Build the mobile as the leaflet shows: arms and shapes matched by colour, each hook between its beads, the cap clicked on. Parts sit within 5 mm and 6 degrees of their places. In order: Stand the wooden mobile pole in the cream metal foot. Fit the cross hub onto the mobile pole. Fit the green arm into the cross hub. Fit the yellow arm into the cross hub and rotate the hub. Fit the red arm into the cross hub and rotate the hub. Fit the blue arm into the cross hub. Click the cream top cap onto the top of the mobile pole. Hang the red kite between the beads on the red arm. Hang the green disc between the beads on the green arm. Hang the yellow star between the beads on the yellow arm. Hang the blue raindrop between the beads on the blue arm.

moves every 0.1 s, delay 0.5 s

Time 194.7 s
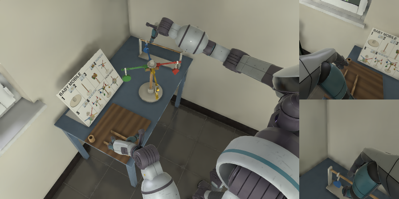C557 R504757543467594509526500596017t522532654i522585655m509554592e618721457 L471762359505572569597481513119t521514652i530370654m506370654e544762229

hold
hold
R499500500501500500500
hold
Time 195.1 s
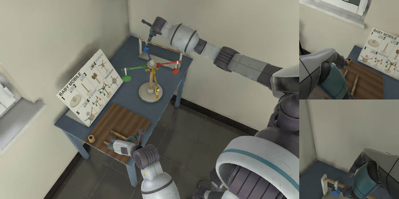C557 R503764552468594513541502591017t522532654i522584655m509554592e606717455 L471762359505572569597481513119t521514652i530370654m506370654e544762229

R498501500
R490506504
R481513508
R479518509501501500500
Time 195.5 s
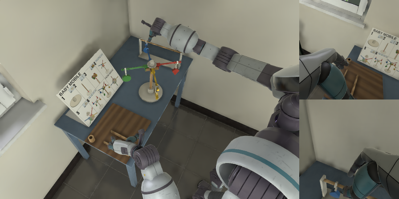C557 R504765553469594514542501591017t522532654i522584655m509554592e606717455 L471762359505572569597481513119t521514652i530370654m506370654e544762228

R483520507
R491518503
R498514501
R502508501
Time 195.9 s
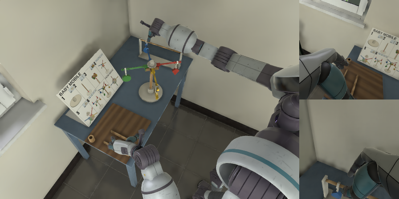C557 R500767555469594514542501591017t522532654i522585655m509554592e599715453 L471762359505572569597481513119t521514652i530370654m506370654e544762229

hold
hold
hold
hold
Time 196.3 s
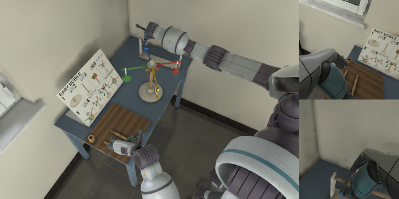C557 R495775556469594515542500591017t522532654i522584655m509554592e590711450 L471762359505572569597480513119t521514652i530370654m506370654e544762229

Rt500503500i501495500
Rt500506500i501492500
Ri501492500
Rt500502500i501492500
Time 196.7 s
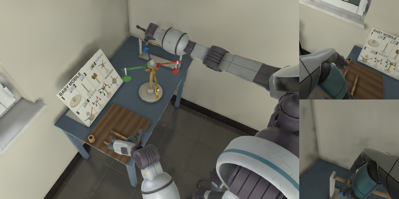C557 R495776556469594515542500591017t522532654i522584655m509554592e590712450 L471762359505572569597481513119t521514652i530370654m506370654e544762228

Rt500499500i501493500
Rt500503499i501496499
Rt500507498i500496498m500500498
Ri500497498m500499496
Rt500507499i500495499
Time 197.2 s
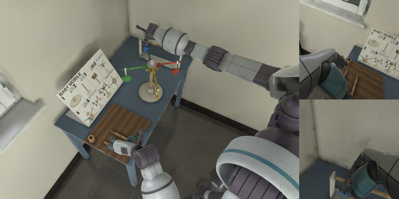C557 R495776556469594515542500591009t522536654i524577656m509554593e590712450 L471762359505572569597481513119t521514652i530370654m506370654e544762228

Ri501494499m500500496
Rm500500496
hold
Rt501506499m500501498
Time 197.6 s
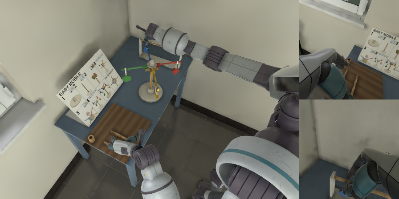C557 R495776556469594515542500591007t521537653i524574655m509554591e590712450 L471762359505572569597481513119t521514652i530370654m506370654e544762228

R500499500
R500490500
R501481502
R505482510
